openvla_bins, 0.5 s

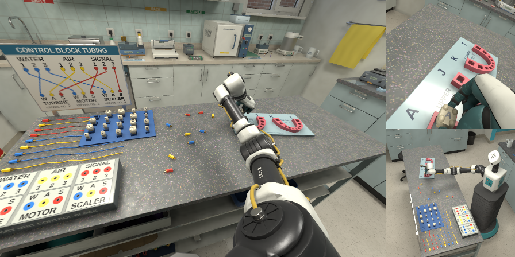R 262 -94 817, -8 58 81, 99 -5 14, 16, tips 15 26 124, 15 69 125, 6 45 63, -10 43 56, -22 42 51. Base. Head -46 35. Camera 1385, 6 -77 -63

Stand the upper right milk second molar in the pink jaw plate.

128 131 131 128 128 128 2 128 128 128 128 128 128 128 128 128 128 128 128 128 128 128 128 128 128 128 128
